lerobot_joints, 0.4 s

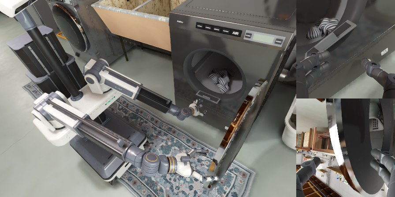R joints -7 90 252 58 -43 -164, 876 79 760, 65 67 -36, -75 65 -14, 95, tips 0 -57 145, 12 55 147, -12 55 147. L joints 22 60 201 -77 -51 162, 588 583 424, 15 88 -46, 76 -40 -51, 58, tips 0 38 145, 12 -37 146, -12 -37 146. Torso joints 336. Camera 970 -224 1504, -53 43 -73, 75 64 -16
{"right_j1.pos": -7.3, "right_j2.pos": 90.3, "right_j3.pos": 251.7, "right_j4.pos": 58.0, "right_j5.pos": -43.1, "right_j6.pos": -164.0, "right_grip.pos": 75, "right_thumb_x.pos": 0.0, "right_thumb_y.pos": -56.6, "right_thumb_z.pos": 145.4, "right_index_x.pos": 11.5, "right_index_y.pos": 55.1, "right_index_z.pos": 146.8, "right_middle_x.pos": -11.5, "right_middle_y.pos": 55.1, "right_middle_z.pos": 146.8, "left_j1.pos": 21.6, "left_j2.pos": 60.3, "left_j3.pos": 201.1, "left_j4.pos": -77.2, "left_j5.pos": -51.1, "left_j6.pos": 162.1, "left_grip.pos": 46, "left_thumb_x.pos": 0.0, "left_thumb_y.pos": 38.1, "left_thumb_z.pos": 145.4, "left_index_x.pos": 11.5, "left_index_y.pos": -36.8, "left_index_z.pos": 146.2, "left_middle_x.pos": -11.5, "left_middle_y.pos": -36.8, "left_middle_z.pos": 146.2, "t1.pos": 335.6}

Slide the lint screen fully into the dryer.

{"right_j1.pos": -7.3, "right_j2.pos": 90.3, "right_j3.pos": 251.7, "right_j4.pos": 58.0, "right_j5.pos": -43.1, "right_j6.pos": -164.0, "right_grip.pos": 75, "right_thumb_x.pos": 0.0, "right_thumb_y.pos": -56.6, "right_thumb_z.pos": 144.9, "right_index_x.pos": 11.5, "right_index_y.pos": 55.4, "right_index_z.pos": 146.5, "right_middle_x.pos": -11.5, "right_middle_y.pos": 55.4, "right_middle_z.pos": 146.5, "left_j1.pos": 25.9, "left_j2.pos": 60.7, "left_j3.pos": 222.3, "left_j4.pos": -78.3, "left_j5.pos": -47.6, "left_j6.pos": 160.7, "left_grip.pos": 46, "left_thumb_x.pos": 0.0, "left_thumb_y.pos": 38.4, "left_thumb_z.pos": 145.4, "left_index_x.pos": 11.5, "left_index_y.pos": -37.1, "left_index_z.pos": 146.2, "left_middle_x.pos": -11.5, "left_middle_y.pos": -37.1, "left_middle_z.pos": 146.2, "t1.pos": 335.6}
